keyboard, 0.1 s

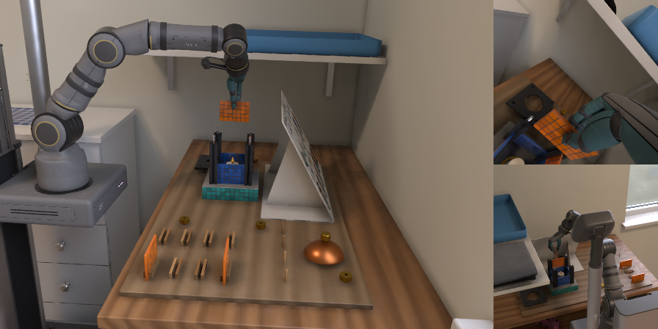R -27 277 1273, -1 100 0, 15 1 99, 1, tips 13 33 105, 21 46 106, 5 47 105. Base. Camera 1344, 1 34 94, 100 -3 0

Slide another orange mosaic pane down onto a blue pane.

> f4 w4 q1 x1
